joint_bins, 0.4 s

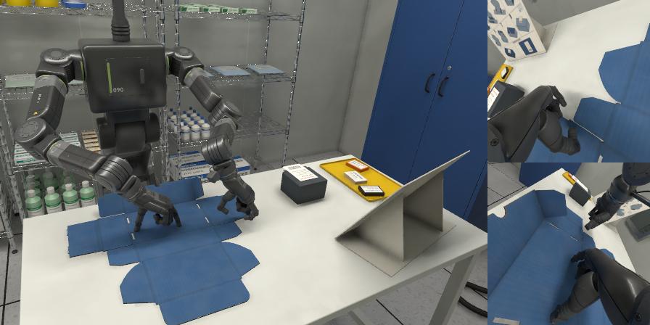R joints 61 19 -64 61 86 -62 -49, 557 -43 12, 1 1 -100, 22 98 1, 75, tips 15 -16 122, 15 105 123, 6 44 74, -10 40 66, -21 39 60. L joints 64 13 -59 54 28 -90 85, 620 176 23, -11 -14 -98, -60 -78 18, 30, tips 16 -16 107, 16 -78 108, 6 -44 74, -10 -40 66, -21 -39 60. Torso joints 349. Base. Camera 1401 -261 658, -77 45 -45, 47 88 6

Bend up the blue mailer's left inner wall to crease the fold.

129 126 128 123 129 128 126 160 128 128 128 128 128 128 128 128 128 128 128 128 128 128 128 103 192 137 226 143 105 131 79 128 128 128 128 128 128 128 128 128 128 128 128 128 128 128 128 128 128 128
